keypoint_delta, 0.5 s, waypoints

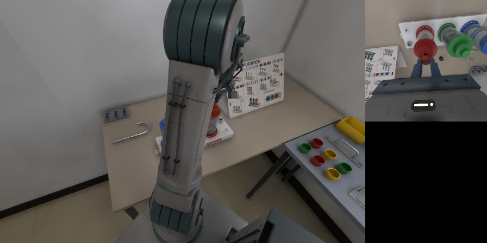R 138 508 564, -8 98 19, -93 0 -38, 20. Base. Head -52 49. Camera 1609, 0 75 66, 100 0 0

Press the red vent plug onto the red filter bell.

R500510500481500492519500508 B500500500 E500500
